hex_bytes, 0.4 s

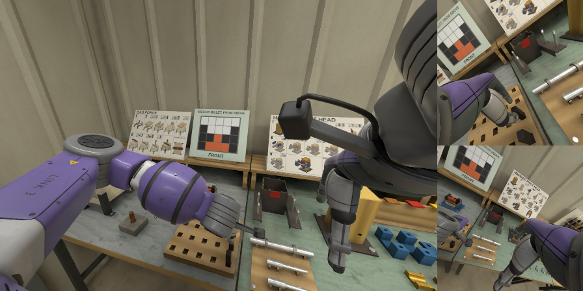R 163 178 162, 0 100 0, 49 0 87, 96, tips 15 -12 123, 21 106 124, 4 106 125, -13 107 122. L 43 428 342, 1 100 4, -21 4 -98, 13, tips 15 -27 124, 15 -67 125, 6 -43 74, -10 -40 66. Base. Camera 1280, 0 34 94, 100 0 0

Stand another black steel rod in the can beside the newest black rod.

80080080080080080000080080080080080080080080080080080080080180888C800800800F4D7FF7B080080D8487FC800800800800800800800800800
